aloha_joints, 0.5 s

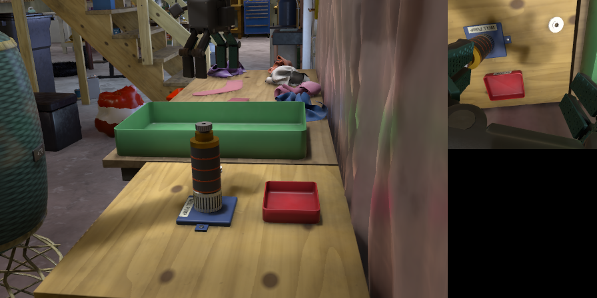R joints 164 13 28 108 -21 -64 66, 623 -83 264, 0 1 -100, 53 85 0, 112. Torso joints 405. Base. Camera 644 -1020 418, 0 95 -33, 100 -1 -4
[2.857, 0.227, 0.485, 1.891, -0.362, -1.117, 1.150, 1.00, 0.405, 0.000, 0.000, 0.000]

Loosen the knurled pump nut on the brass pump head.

[2.943, 0.254, 0.304, 1.920, -0.330, -1.126, 1.316, 1.00, 0.405, 0.000, 0.000, 0.000]
